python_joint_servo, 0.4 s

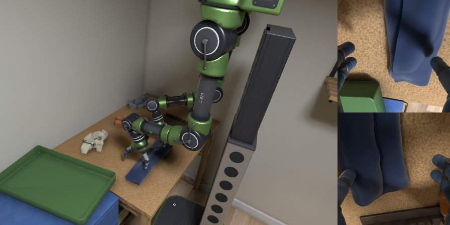R joints -29 -3 83 21 -107 39, 335 -43 75, 10 -1 -99, 98 -14 10, 108, tips 0 -64 146, 12 61 147, -12 61 147. L joints -11 -8 88 2 -112 3, 350 163 75, 13 -3 -99, -98 14 -13, 106, tips 0 62 145, 12 -61 147, -12 -61 147. Torso joints 838. Base. Camera -36 956 939, 25 -81 -52, -92 -37 13
right.servo_j([-0.515, -0.059, 1.449, 0.369, -1.862, 0.676])
right.gripper.move(0.108)
right.move_thumb(0.000, -0.064, 0.146)
right.move_index(0.012, 0.061, 0.147)
right.move_middle(-0.012, 0.061, 0.147)
left.servo_j([-0.195, -0.139, 1.534, 0.041, -1.961, 0.059])
left.gripper.move(0.106)
left.move_thumb(0.000, 0.062, 0.145)
left.move_index(0.012, -0.061, 0.147)
left.move_middle(-0.012, -0.061, 0.147)
torso.move(0.838)
base.move(0.000, 0.000, 0.000)

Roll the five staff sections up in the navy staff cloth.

right.servo_j([-0.525, -0.075, 1.486, 0.386, -1.890, 0.697])
right.gripper.move(0.077)
right.move_thumb(0.000, -0.047, 0.146)
right.move_index(0.012, 0.046, 0.147)
right.move_middle(-0.012, 0.046, 0.147)
left.servo_j([-0.198, -0.171, 1.586, 0.041, -1.958, 0.067])
left.gripper.move(0.073)
left.move_thumb(0.000, 0.046, 0.146)
left.move_index(0.012, -0.043, 0.147)
left.move_middle(-0.012, -0.044, 0.147)
